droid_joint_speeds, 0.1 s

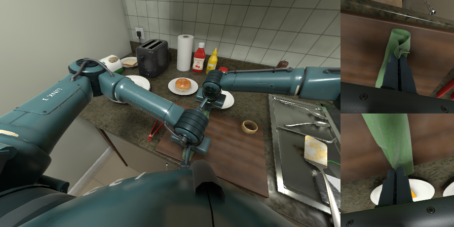R joints 97 16 -113 84 76 -68 89, 560 -68 70, 36 -10 -93, 25 97 -1, 2. L joints 85 16 -100 123 -115 84 -85, 334 -4 68, 25 -5 -97, 24 97 1, 2. Torso joints 475. Base. Camera 107 17 491, 66 15 -73, 22 -98 0

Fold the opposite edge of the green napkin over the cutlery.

[-0.09, 0.14, -0.07, 0.13, -0.15, 0.09, 0.06, 1.00, -0.11, -0.15, -0.10, -0.12, -0.15, -0.04, 0.08, 1.00, 0.000, 0.000, 0.000, 0.00]
